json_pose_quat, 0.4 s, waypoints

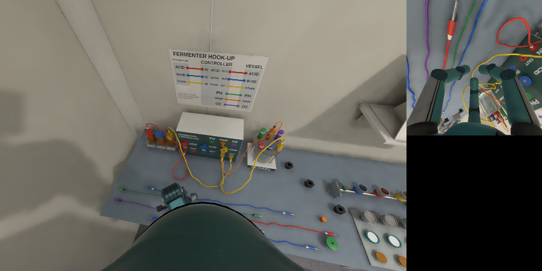R 335 72 94, 51 -22 -83, 79 -26 56, 21, tips 0 -19 153, 16 9 153, -16 9 152. Base. Camera 105 -1 875, 61 -1 -79, -1 -100 0
{"arm": {"position": [0.335, 0.072, 0.094], "rotation": [0.250, 0.779, 0.556, 0.150], "gripper": 0.021, "thumb": [0.000, -0.019, 0.153], "index": [0.016, 0.009, 0.153], "middle": [-0.016, 0.009, 0.152]}, "base": [0.000, 0.000, 0.000]}

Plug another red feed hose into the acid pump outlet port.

{"arm": {"position": [0.322, 0.076, 0.082], "rotation": [0.175, 0.863, 0.460, 0.115], "index": [0.017, 0.010, 0.153], "middle": [-0.016, 0.010, 0.152]}}
